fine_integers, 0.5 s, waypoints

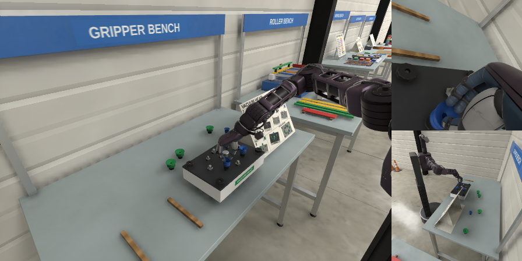R 405 -370 164, 1 0 -100, 100 -4 1, 12, tips 12 27 104, 19 52 105, 5 51 105, -8 34 55, -18 33 50. Base. Camera 556 276 635, -5 -88 -47, -100 7 -3
40485,-36957,16392,22565,21749,170,1219,1188,2672,10385,1933,5159,10511,487,5142,10482,-801,3414,5536,-1803,3302,4980,0,0,0

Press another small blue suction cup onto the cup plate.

40543,-37143,16969,22650,21804,35,1400,1291,2665,10492,1957,5253,10549,596,5340,10581,-803,3417,5543,-1774,3282,4938,19,3,3
